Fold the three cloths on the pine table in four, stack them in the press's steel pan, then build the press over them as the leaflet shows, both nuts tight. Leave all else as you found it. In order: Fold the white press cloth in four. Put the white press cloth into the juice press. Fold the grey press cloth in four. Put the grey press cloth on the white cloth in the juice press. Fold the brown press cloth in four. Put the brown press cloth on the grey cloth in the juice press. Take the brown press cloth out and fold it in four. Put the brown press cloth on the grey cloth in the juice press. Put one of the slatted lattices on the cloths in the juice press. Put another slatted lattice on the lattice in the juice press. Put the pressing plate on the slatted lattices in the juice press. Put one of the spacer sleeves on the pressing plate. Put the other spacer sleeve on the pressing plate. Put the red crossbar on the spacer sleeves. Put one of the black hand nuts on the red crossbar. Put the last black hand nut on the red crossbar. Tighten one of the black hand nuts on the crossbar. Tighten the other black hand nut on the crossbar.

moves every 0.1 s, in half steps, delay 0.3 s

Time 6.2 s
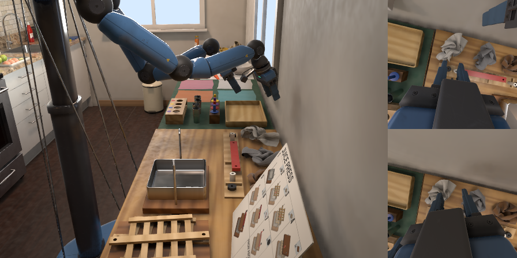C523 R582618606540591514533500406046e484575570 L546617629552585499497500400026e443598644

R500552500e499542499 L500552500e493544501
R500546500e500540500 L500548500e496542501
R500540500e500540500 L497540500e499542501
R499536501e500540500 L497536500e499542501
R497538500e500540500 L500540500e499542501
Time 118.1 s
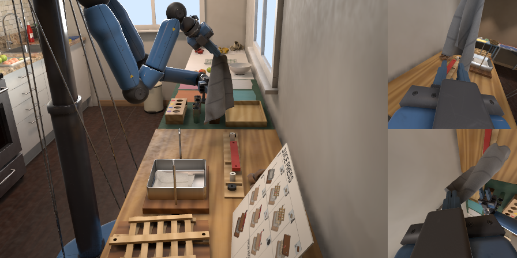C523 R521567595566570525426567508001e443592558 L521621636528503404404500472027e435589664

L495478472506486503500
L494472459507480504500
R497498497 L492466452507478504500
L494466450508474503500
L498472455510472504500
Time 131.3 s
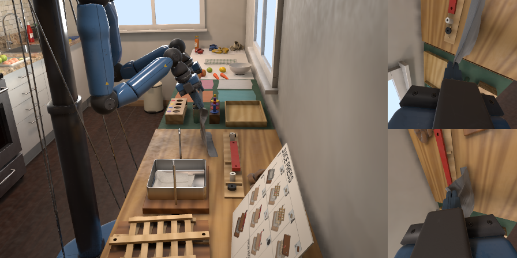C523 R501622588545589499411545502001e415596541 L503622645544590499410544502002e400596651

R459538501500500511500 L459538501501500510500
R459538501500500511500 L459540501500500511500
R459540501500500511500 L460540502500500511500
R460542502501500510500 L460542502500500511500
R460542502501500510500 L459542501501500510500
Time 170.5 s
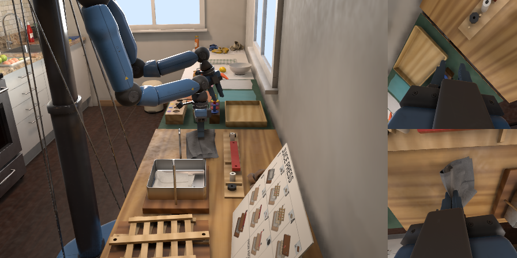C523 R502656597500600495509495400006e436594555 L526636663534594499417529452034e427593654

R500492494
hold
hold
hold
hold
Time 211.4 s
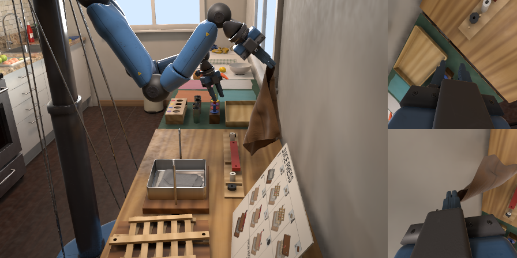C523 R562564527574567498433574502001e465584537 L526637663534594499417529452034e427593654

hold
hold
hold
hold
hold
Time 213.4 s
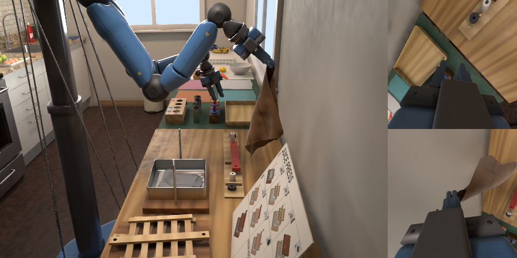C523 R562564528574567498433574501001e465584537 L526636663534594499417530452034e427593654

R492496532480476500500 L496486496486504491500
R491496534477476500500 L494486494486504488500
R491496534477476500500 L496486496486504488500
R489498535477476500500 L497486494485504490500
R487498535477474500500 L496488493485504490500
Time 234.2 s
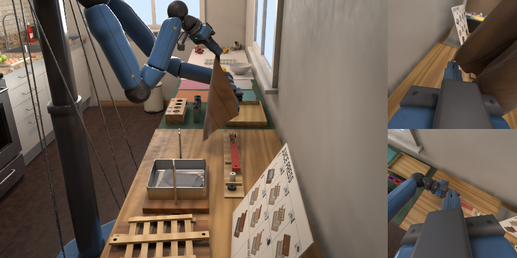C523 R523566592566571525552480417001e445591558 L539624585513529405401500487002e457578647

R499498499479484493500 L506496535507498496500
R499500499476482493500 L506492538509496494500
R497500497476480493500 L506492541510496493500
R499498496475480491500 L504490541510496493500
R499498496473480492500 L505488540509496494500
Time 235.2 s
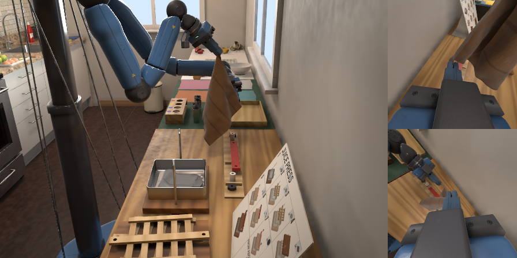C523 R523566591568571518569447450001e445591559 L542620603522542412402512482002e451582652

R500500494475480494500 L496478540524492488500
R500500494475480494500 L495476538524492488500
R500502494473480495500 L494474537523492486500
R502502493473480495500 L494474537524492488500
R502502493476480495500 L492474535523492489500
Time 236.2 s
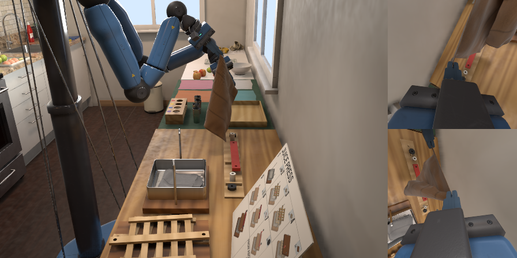C523 R524567588570571510570430514001e444592559 L539607625547568444412543480002e436590653

R502512493475480500500 L484464529526494492500
R503512494473480501500 L484466529527494493500
R503514494473480501500 L484470527526494495500
R503516494475480500500 L485476525524494493500
R500518494475478500500 L485482522524494493500
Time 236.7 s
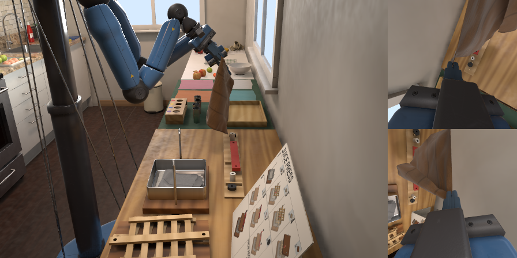C523 R524570586569572506564435541001e443592558 L536598633554575463417553486002e433591652

R500520494476478501500 L486486520520494495500
R500524494476478504500 L486488520516496496500
R500528494476478504500 L487490518514498497500
R500530494476478504500 L487492518514498500500
R502534493474478505500 L488494517514496500500
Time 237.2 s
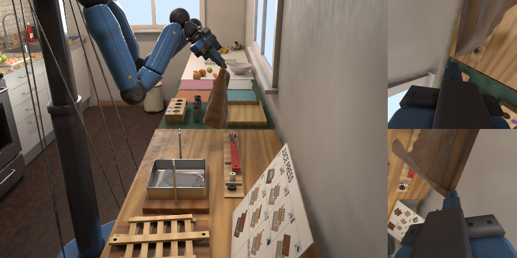C523 R525576585567574504553449568001e441593557 L531593639560578482420560494002e431592651

R502538493476480504500 L487496515513496499500
R500536494479482504500 L490496513513498499500
R500532494482484504500 L490496510510498499500
R500526494484488504500 L493498507508498500500
R500518494489492503500 L496500507507498499500
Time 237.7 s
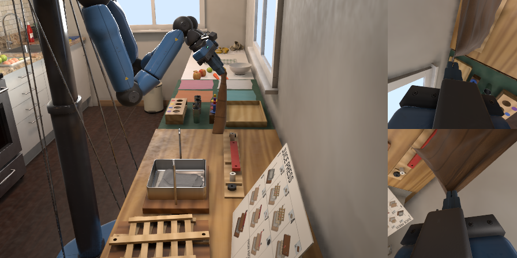C523 R525585585563577501537469587001e437594555 L528591643561579493421561499002e429593650

R500510497493496501500
hold
hold
R499500496500502500500
hold
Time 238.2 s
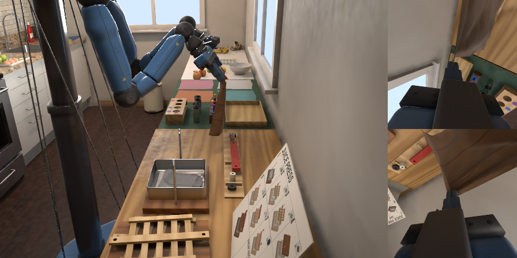C523 R525590584561579499529479593001e435594554 L526590644562579498421562502002e427593650

hold
L500500503
hold
hold
hold
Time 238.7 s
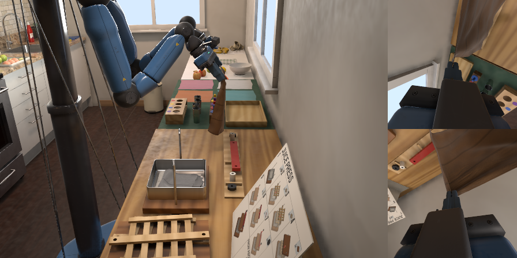C523 R525590584561579499528479593001e435594554 L526590644562579498421562502002e427593650

hold
hold
hold
hold
hold
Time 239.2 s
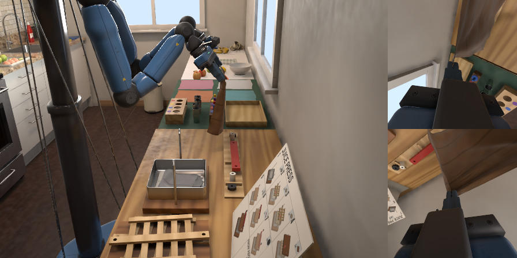C523 R525590584561579499528479593001e435594554 L526590644562579498421562502002e427593650

hold
hold
hold
hold
hold
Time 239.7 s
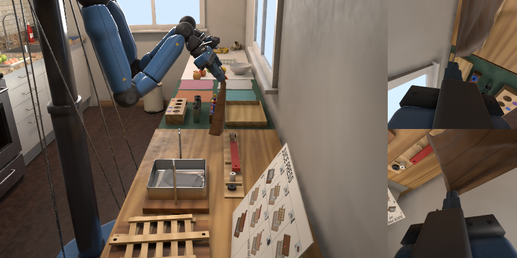C523 R525590584561579499528479593001e435594554 L526590644562579498421562502002e427593650

hold
hold
hold
hold
hold
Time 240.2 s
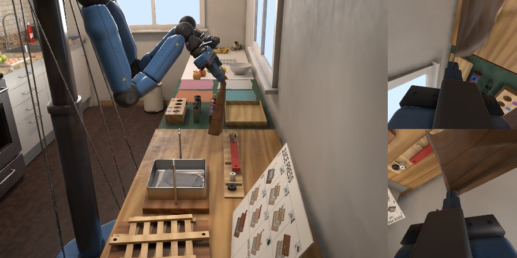C523 R525590584561579499528479593001e435594554 L526590644562579498421562502002e427593650

hold
hold
hold
hold
hold
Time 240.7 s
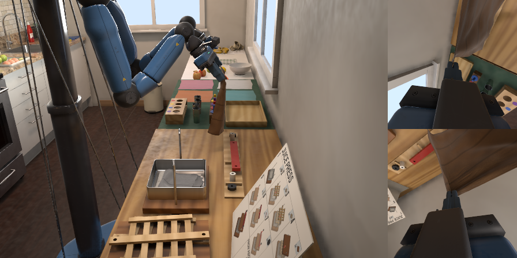C523 R525590584561579499528479593001e435594554 L526590644562579498421562502002e427593650

hold
R497502494497498503500 L497504503501500504500
R494508494493492507500 L494508500501500507500
R492514491490486513500 L492514500501498510500
R487518490487484515500 L489520500501498510500
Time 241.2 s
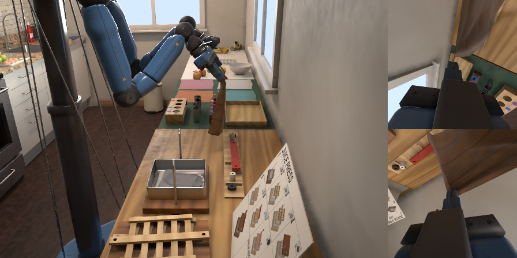C523 R525591584561579500527480594001e435594554 L526591644561579498421561502002e427593650

R486524488486482517500 L486526500501500513500
R485528490486478517500 L486530500500500514500
R482532490486478520500 L483532500501500516500
R480534491487480521500 L482534501501500516500
R482534493490482518500 L482536501501500513500
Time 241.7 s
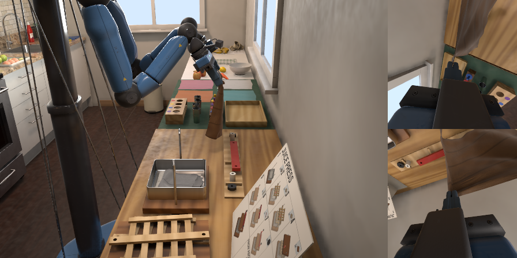C523 R522596583551586500513492599001e436594554 L523596644553585498415553502002e427593649

R483534491491484517500 L484536501501500510500
R485528493494486514500 L487530501501498510500
R489520494496492510500 L490522501501498507500
R494512494496496507500 L493510501
R497504494497500503500
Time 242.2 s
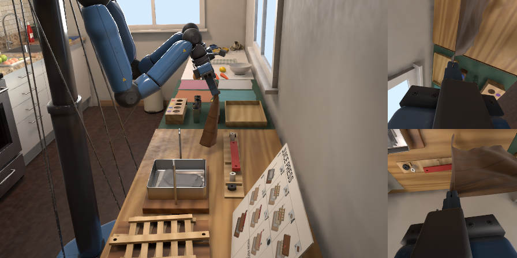C523 R517605582536593500494502600001e436594553 L519605643543590498410543503002e426593649

R499500496 L500500503
hold
hold
hold
hold
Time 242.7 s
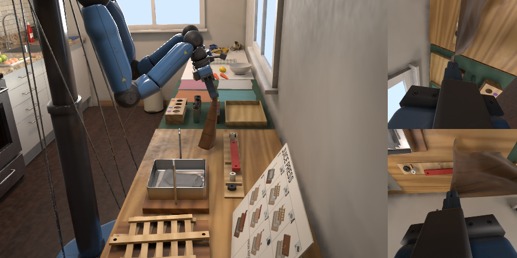C523 R516607581532595500490503599001e436594552 L518607643541591499409541503002e425594649

hold
hold
hold
hold
hold
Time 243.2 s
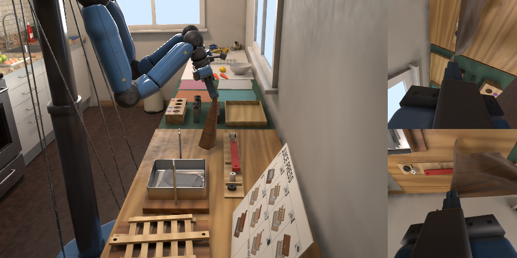C523 R516607581532595500490503599001e436594552 L518607643541591499409541503002e425594649

hold
R502502484 L502502490
R501506472499502499500 L502504479
R499510465497500497500 L502508470
R499516462 L501514469
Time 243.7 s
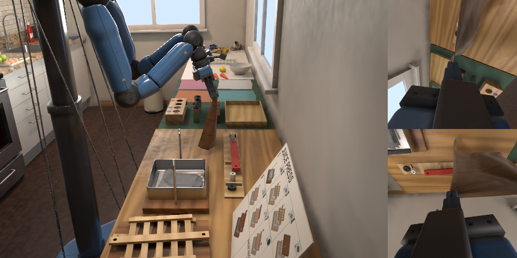C523 R516607581532595500490503599001e436594552 L518607642541591499409541503002e425594649

R499522470 L500520477500500503500
R497528483 L497526489
R492534494497500503500 L492534500500500503500
R486540500499500504500 L486540505500500506500
R480536505500502506500 L483538511500500506500
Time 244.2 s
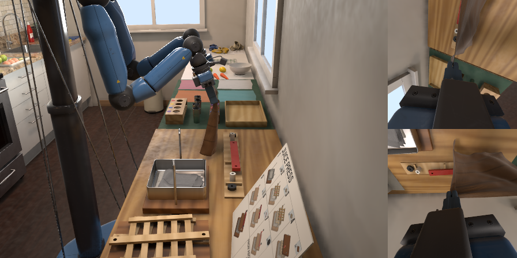C523 R516612574534594500489504599001e432595549 L518611635540592499408540503002e424594648

R477530511 L480532517501498504500
R474526517499502504500 L476526524501498504500
R473524521497502506500 L473524529500500506500
R473522524499502504500 L471524531500500506500
R471524522499502504500 L471524528501500504500
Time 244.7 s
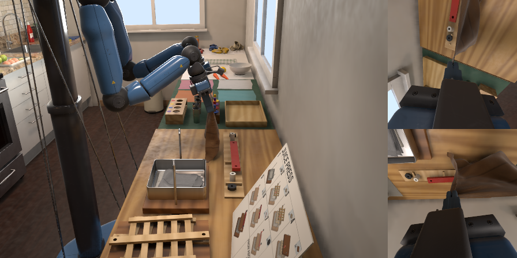C523 R511622576530596500488503599001e426596547 L513621638536593499407536503002e418595649

R471524519499502504500 L471524525
R470522518500502503500 L473522524501498504500
R471520514500502503500 L473520521
R474516511500502503500 L476518518500500503500
R480512508500502503500 L480514514
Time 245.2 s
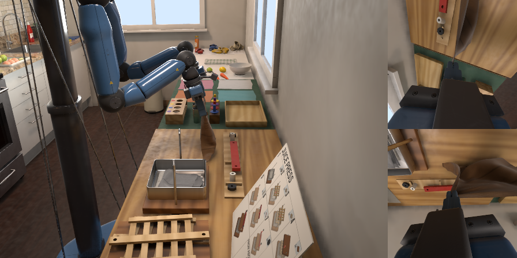C523 R505627582526596500488504599001e423596547 L506627644533594499406533503002e411596651

R486510505 L486510511
R490506501 L493506507501500501500
R496502499499502501500
hold
hold
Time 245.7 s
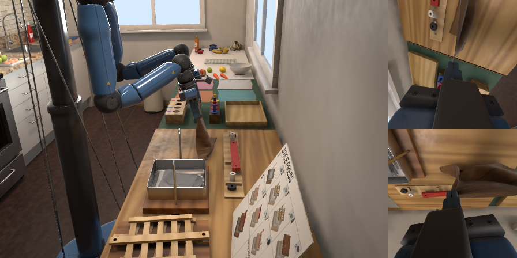C523 R499631586525597501488503599001e420596545 L500630647531595498405531503002e405596651

hold
hold
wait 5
R490508496499502501500 L491506503501498501500
R480514497497502503500 L483514503500498503500
R472520497499502504500 L474520502500500503500
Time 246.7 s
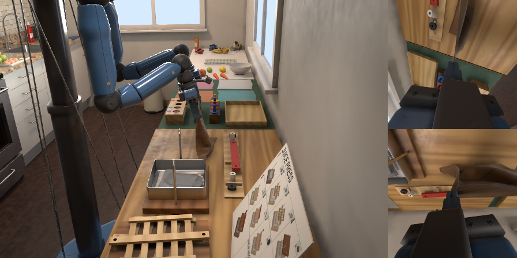C523 R499631586524597501488502599001e420596545 L500630647531595499405531503002e405596651

R466524497499502504500 L467524504501500504500
R463526497499502504500 L463526502501500504500
R460528496500502506500 L460528502500500506500
R459532495498502507500 L460530502500500506500
R459532495498502507500 L462530501501498507500
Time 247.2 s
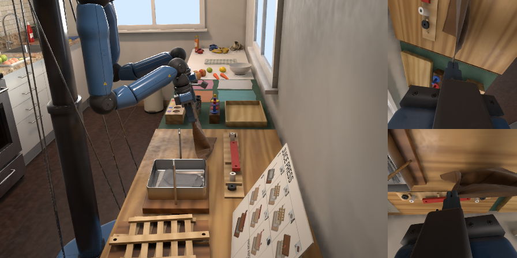C523 R492636586522598500488502599001e415596541 L493636647528596499404528503002e398596651

R459530495498502507500 L460532502501498507500
R460530496498502507500 L460532502500500506500
R459532495 L460530502500500506500
R459530495499502504500 L460530502501500507500
R459532495498502507500 L460532499501500507500
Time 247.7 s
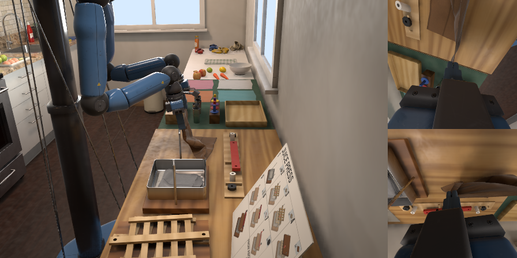C523 R482644586516599500488502599001e410595538 L483643647523597499403523503002e391595652

R459532495498502507500 L460532499
R459532495498502507500 L462532501500498506500
R462532495498502507500 L462532501501500507500
R461532494498502507500 L460532499501500507500
R459530495498500507500 L462532501501500507500
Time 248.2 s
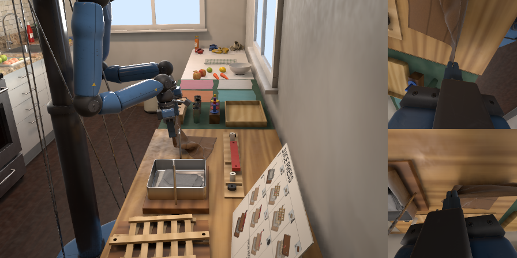C523 R471652585511599500488501599001e405594532 L473652647518598499402518503002e383594653

R465528495498500507500 L465530501500500506500
R469526494500502506500 L470526501500500506500
R476520495499502504500 L476520501
R480514497499502504500 L482514501501498504500
R487508496 L490508501
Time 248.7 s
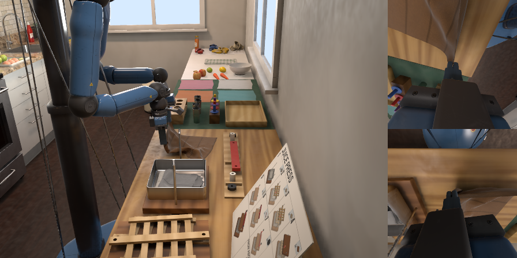C523 R461661585505600501488500599001e403593527 L462660646512599499401512503002e376592653

hold
L499502501500500500500
hold
hold
hold
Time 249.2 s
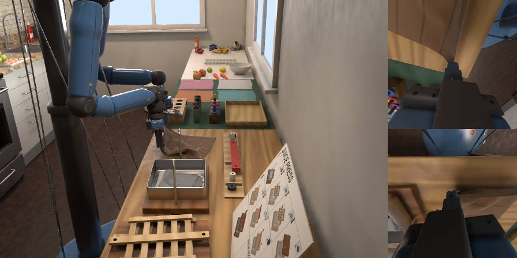C523 R458663585504600501488499599001e402593526 L460662646511599500401511503002e375592654

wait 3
R490498496497502503500 L494498500500500503500
R482494495497502506500 L489496500501500504500
R472490494498500507500 L483496500500500506500
R466488494498500510500 L477494500501500507500
R462486495498502513500 L473492498501500507500
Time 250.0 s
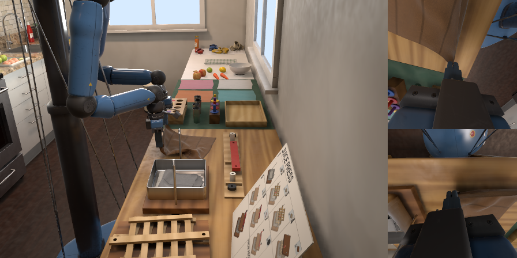C523 R457662585502600501488499599001e402593526 L459662646510600499401510503002e375591654

R459484492498502513500 L472492497500500508500
R458484494498502513500 L472494497501498510500
R458486494498502513500 L473494498501498510500
R458486494498500513500 L473492498500500508500
R458484494498500513500 L473492498500500508500
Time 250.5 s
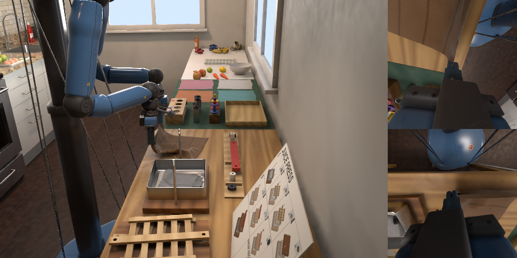C523 R447658584492600501488498599001e401591522 L452660645502600500400502503002e372590655

R461486494497502511500 L473494498500500508500
R468488495498502510500 L477494497501500507500
R473490495498500510500 L484496498501500507500
R480492494 L489498500
R489496494
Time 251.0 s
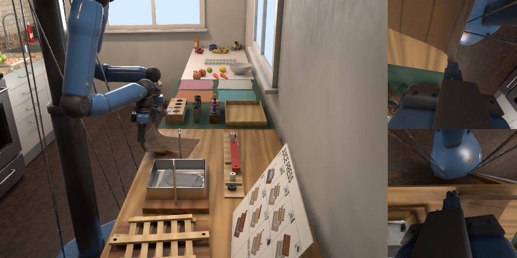C523 R437655583483599501489497599001e400590519 L445658645496600500400496503002e370589656

R494500497497502503500 L497500500
R497500497 L499500501
hold
hold
hold
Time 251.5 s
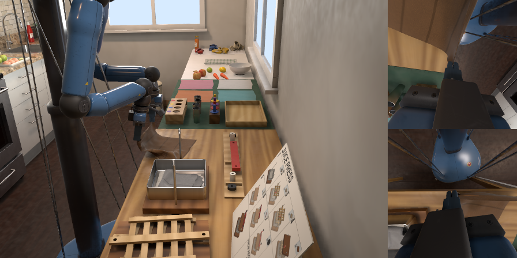C523 R434654583480598501489496599001e400590518 L443657644493600500400493503002e369589657

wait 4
R496502496499500501510 L499504501500500500510
R494502494499500501522 L496506501501500501518
R494502494 L491506503
R497498497499502499523 L492502500500498500529
R503486497497508497500 L494490500
R506472497496514496504 L496476499499500499512
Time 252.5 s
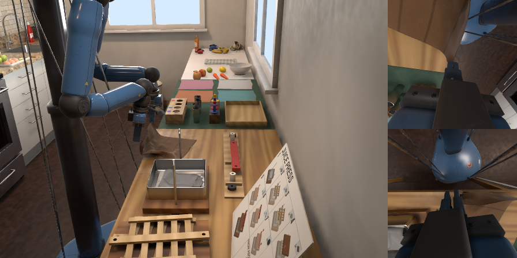C523 R434654583479598501489497599023e400590517 L442658645493600500400493503010e368589657

R509468497497520494500 L497472500500502497500
R511470497497526494500 L501472499500502497500
R516474496496530493500 L507476499500502497500
R518480499496534493500 L514482497500502497500
R520484498496534493500 L523486498500502497500
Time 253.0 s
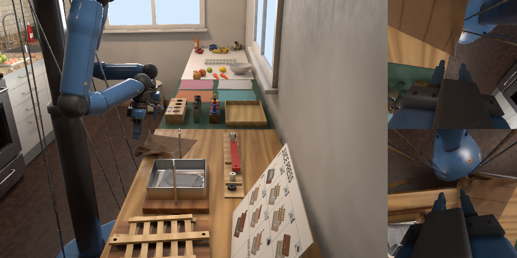C523 R435648582483599501501499600037e399589516 L441653645495600500400495503037e366588657

R523486498497534491500 L528488498499502499500
R523488498497534491500 L531488498499502499500
R523488498496534493500 L533490496500502497500
R523490498496534493500 L534492495500502497500
R523494498497534491500 L534492495500502497500
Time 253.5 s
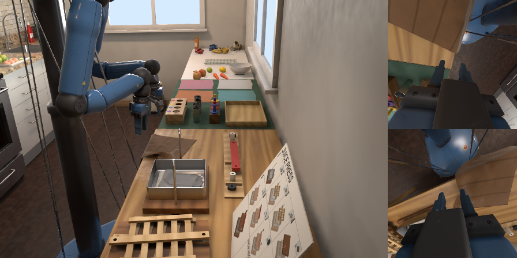C523 R441643581492600502536501593037e398589516 L448648644497600500400497505037e370590656

R521496496497534491500 L534494495500502497500
R520496498496534493500 L533496494500504497500
R517498497497534494500 L530498493
R516500496497534497500 L527500493500502500500
R514500497497536497500 L527500493500504500500
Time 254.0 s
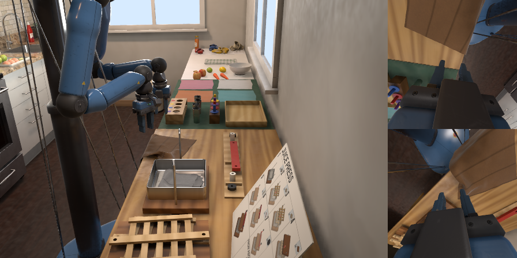C523 R447641580499600501565500576037e398589518 L457647643500600500400500508037e379593655

R514500497497536497500 L527500493
R514500497497534497500 L527502491500502500500
R514500497497534497500 L527502491500502500500
R514502497499534499500 L527500491500502500500
R513502496499534499500 L527500491500504500500
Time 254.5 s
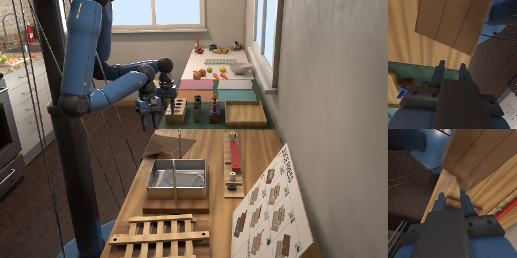C523 R451641580502600498585499553037e398590520 L464647641500600500401500510037e385594654

R511500497497536497500 L528502489
R511500497497536497500 L528502489500502500500
R513502496497534497500 L527502488500502500500
R514502495497534497500 L527502488500504500500
R516504496499534499500 L527502488
